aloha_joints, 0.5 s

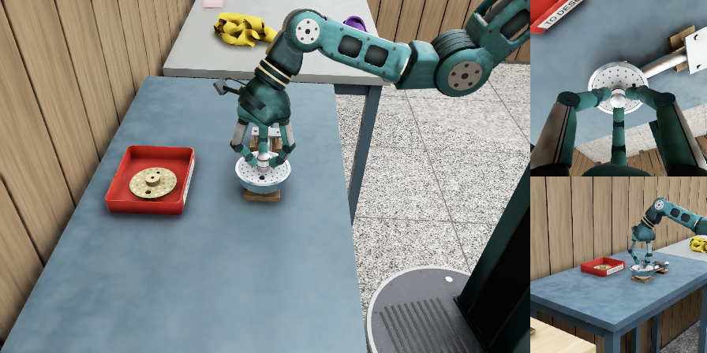R joints 13 27 81 21 -74 149, 583 -78 84, 0 0 -100, -95 -32 0, 26, tips 0 -22 152, 18 10 152, -19 11 152. Torso joints 779. Base. Camera 719 576 606, -16 -74 -65, -98 19 2
[0.228, 0.475, 1.413, 0.360, -1.284, 2.596, 0.18, 0.000, -0.022, 0.152, 0.018, 0.010, 0.152, -0.019, 0.011, 0.152, 0.779, 0.000, 0.000, 0.000]

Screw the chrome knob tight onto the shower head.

[0.293, 0.684, 1.029, 0.709, -1.707, 1.631, 0.31, 0.000, -0.031, 0.153, 0.026, 0.016, 0.152, -0.027, 0.016, 0.152, 0.779, 0.000, 0.000, 0.000]
